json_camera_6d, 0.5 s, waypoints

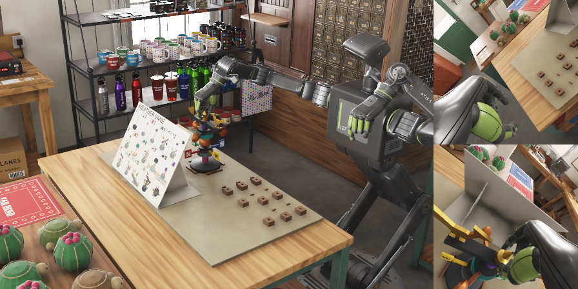R -48 -116 2044, -3 91 42, -88 17 -44, 11, tips 12 30 124, 17 66 125, 7 44 70, -10 41 62, -21 40 56. L 457 -28 1596, 0 90 44, 91 -17 37, 21, tips 15 -22 124, 15 -72 126, 6 -43 74, -10 -40 66, -21 -39 59. Base. Camera 1008, 0 -91 -42
{"right": {"position": [-0.048, -0.116, 2.044], "rotation": [0.467, 0.383, -0.797, -0.884, 0.172, -0.435], "gripper": 0.011, "thumb": [0.012, 0.030, 0.124], "index": [0.017, 0.066, 0.125], "middle": [0.007, 0.044, 0.070], "ring": [-0.010, 0.041, 0.062], "little": [-0.021, 0.040, 0.056]}, "left": {"position": [0.457, -0.028, 1.596], "rotation": [-0.408, -0.400, 0.821, 0.913, -0.175, 0.369], "gripper": 0.021, "thumb": [0.015, -0.022, 0.124], "index": [0.015, -0.072, 0.126], "middle": [0.006, -0.043, 0.074], "ring": [-0.010, -0.040, 0.066], "little": [-0.021, -0.039, 0.059]}, "base": [0.000, 0.000, 0.000]}

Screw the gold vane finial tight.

{"right": {"position": [-0.047, -0.117, 2.044], "rotation": [0.466, 0.384, -0.797, -0.884, 0.171, -0.435], "gripper": 0.017, "thumb": [0.010, 0.026, 0.124], "index": [0.020, 0.071, 0.125], "middle": [0.007, 0.044, 0.069], "ring": [-0.010, 0.041, 0.062], "little": [-0.021, 0.040, 0.056]}, "left": {"position": [0.457, -0.029, 1.596], "rotation": [-0.408, -0.401, 0.820, 0.913, -0.174, 0.370], "gripper": 0.021, "thumb": [0.015, -0.022, 0.124], "index": [0.015, -0.072, 0.126], "middle": [0.006, -0.043, 0.074], "ring": [-0.010, -0.040, 0.066], "little": [-0.021, -0.039, 0.059]}, "base": [0.000, 0.000, 0.000]}
